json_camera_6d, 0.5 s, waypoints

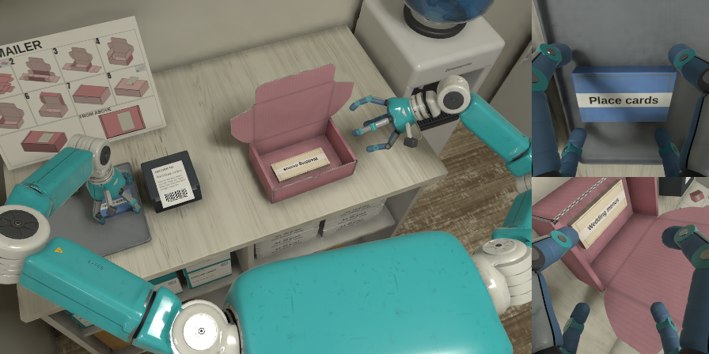R 233 -118 1120, -82 29 49, -39 -91 -11, 92, tips 0 -53 123, 53 0 123, 0 53 123, -53 0 123. L -369 59 1143, -2 52 86, -40 78 -48, 104, tips 0 58 123, 59 0 124, 0 -59 124, -59 0 124. Base. Camera 1901, 2 -52 -85
{"right": {"position": [0.233, -0.118, 1.120], "rotation": [-0.420, 0.280, -0.863, -0.389, -0.915, -0.107], "gripper": 0.092, "thumb": [0.000, -0.053, 0.123], "index": [0.053, 0.000, 0.123], "middle": [0.000, 0.053, 0.123], "ring": [-0.053, 0.000, 0.123]}, "left": {"position": [-0.369, 0.059, 1.143], "rotation": [0.916, 0.353, -0.188, -0.399, 0.780, -0.481], "gripper": 0.104, "thumb": [0.000, 0.058, 0.123], "index": [0.059, 0.000, 0.124], "middle": [0.000, -0.059, 0.124], "ring": [-0.059, 0.000, 0.124]}, "base": [0.000, 0.000, 0.000]}

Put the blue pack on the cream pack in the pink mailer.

{"right": {"position": [0.233, -0.118, 1.120], "rotation": [-0.421, 0.280, -0.863, -0.390, -0.915, -0.107], "gripper": 0.091, "thumb": [0.000, -0.053, 0.123], "index": [0.052, 0.000, 0.123], "middle": [0.000, 0.052, 0.123], "ring": [-0.053, 0.000, 0.123]}, "left": {"position": [-0.369, 0.066, 1.154], "rotation": [0.913, 0.361, -0.191, -0.407, 0.779, -0.477], "gripper": 0.105, "thumb": [0.000, 0.059, 0.123], "index": [0.059, 0.000, 0.124], "middle": [0.000, -0.060, 0.123], "ring": [-0.060, 0.000, 0.123]}, "base": [-0.001, 0.000, 0.001]}
